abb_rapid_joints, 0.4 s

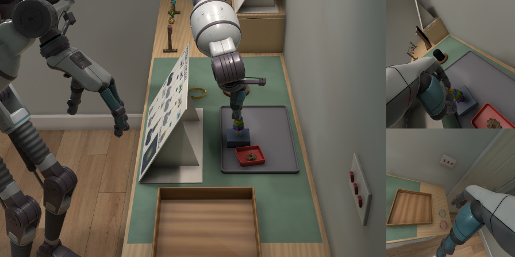R joints 103 58 -46 108 -113 97 -141, 730 -330 419, 0 0 -100, 100 0 0, 119, tips 21 -14 152, 30 130 154, 6 130 155. L joints 124 31 -114 81 88 -105 161, 781 260 114, 0 -1 -100, 39 -92 1, 7, tips 24 -39 133, 26 -78 136, 9 -54 93. Torso joints 450. Base. Camera 1518 -1173 1150, -44 70 -56, 85 52 -2
T_ROB_R: MoveAbsJ [103.4,57.6,-46.1,108.0,-113.4,96.6,-141.0], vmax, fine, tool0;
T_ROB_R: g_MoveTo 119.0;
T_ROB_R: Set_thumb [21.3,-13.6,151.9];
T_ROB_R: Set_index [29.9,129.6,153.6];
T_ROB_R: Set_middle [5.8,130.3,154.5];
T_ROB_L: MoveAbsJ [123.9,31.1,-114.5,81.3,88.2,-105.4,160.6], vmax, fine, tool0;
T_ROB_L: g_MoveTo 6.6;
T_ROB_L: Set_thumb [24.0,-39.3,133.4];
T_ROB_L: Set_index [26.2,-78.2,135.6];
T_ROB_L: Set_middle [9.0,-54.3,92.8];
Set_torso [450.1];
Set_base [0.0,0.0,0.0];

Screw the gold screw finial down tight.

T_ROB_R: MoveAbsJ [103.4,57.7,-46.0,107.9,-113.2,96.5,-141.0], vmax, fine, tool0;
T_ROB_R: Set_thumb [21.2,-13.5,151.9];
T_ROB_L: MoveAbsJ [124.5,29.5,-115.9,78.3,92.4,-106.1,164.5], vmax, fine, tool0;
T_ROB_L: g_MoveTo 6.5;
T_ROB_L: Set_thumb [23.7,-39.2,133.4];
T_ROB_L: Set_index [26.3,-78.5,135.6];
T_ROB_L: Set_middle [9.0,-54.3,92.9];
Set_base [-0.1,-0.1,0.0];
